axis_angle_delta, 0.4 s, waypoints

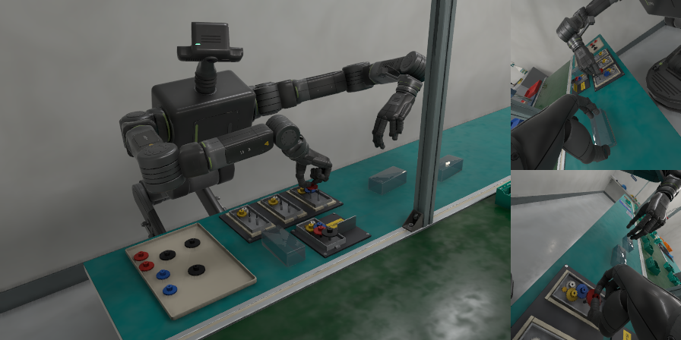R 482 117 45, 0 0 -100, 0 100 0, 0, tips 18 35 106, 19 56 108, 6 45 63, -10 43 56, -22 42 51. L 502 380 121, 0 0 -100, -17 99 0, 59, tips 15 -10 125, 24 -84 125, 6 -84 125, -10 -40 66, -21 -39 60. Base. Camera 1400 -604 661, -78 46 -43, 53 84 -7

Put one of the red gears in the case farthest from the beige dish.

right position: 0.0 -0.2 0.0; rotation: 0.93 -0.36 0.01 0.1; gripper: 0.0; thumb: 0.1 0.5 -0.2; index: 0.1 -0.4 -0.2; middle: 0.0 0.0 0.1; ring: 0.0 -0.1 0.0; little: 0.0 0.0 0.0
left position: 0.0 0.0 0.0; gripper: 6.0; thumb: 0.0 0.0 0.0; index: 0.0 0.1 0.0; middle: 0.0 0.0 0.0; ring: 0.0 0.0 0.0; little: 0.0 0.0 0.0
